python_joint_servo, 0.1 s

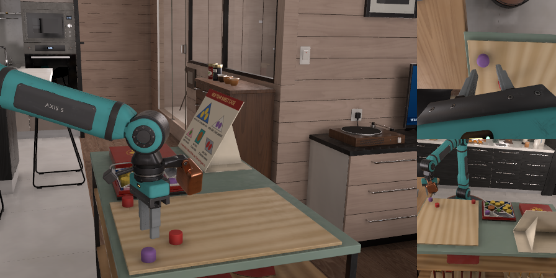R joints 10 0 106 0 74 -36, 638 -99 81, 0 1 -100, -44 90 1, 41. Camera 666 -1063 512, 10 97 -23, 99 -10 1
arm.servo_j([0.173, -0.001, 1.851, 0.008, 1.292, -0.636])
arm.gripper.move(0.041)

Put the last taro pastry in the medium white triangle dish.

arm.servo_j([0.189, 0.004, 1.863, 0.000, 1.275, -0.651])
